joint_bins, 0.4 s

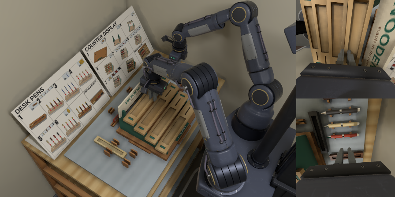R joints 11 39 3 87 -27 53 7, 521 -299 925, 0 0 -100, 1 -100 0, 13. L joints -42 49 -21 83 -2 59 118, 490 -8 988, 0 0 -100, 100 0 0, 10. Torso joints 554. Base. Camera 67 712 2058, 32 -52 -79, -84 -54 1

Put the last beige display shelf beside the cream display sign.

128 128 128 128 128 128 128 31 128 128 128 128 128 128 128 57 128 128 128 128
